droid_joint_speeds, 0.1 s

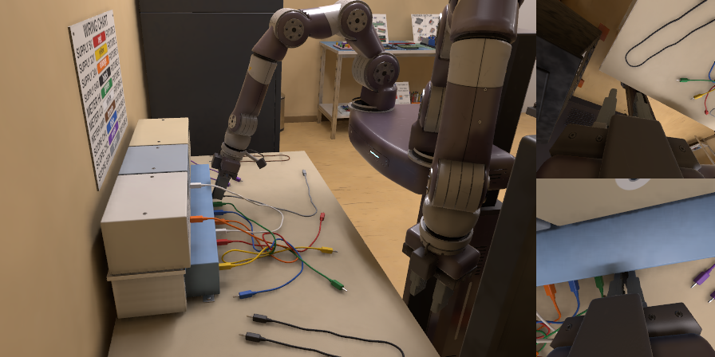R joints -3 34 51 76 -111 1 114, 507 -168 849, 34 0 -94, 0 -100 0, 11. L joints 61 22 29 107 -1 34 -37, 200 445 956, -10 -18 -98, 41 -90 12, 32. Torso joints 770. Base. Camera 551 933 1415, -15 -89 -43, -99 16 1

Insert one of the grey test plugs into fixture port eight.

[-0.01, 0.08, -0.13, 0.10, 0.02, 0.01, 0.00, 1.00, 0.00, 0.00, 0.00, 0.00, 0.00, 0.00, 0.00, 0.66, 0.000, 0.000, 0.000, 0.00]
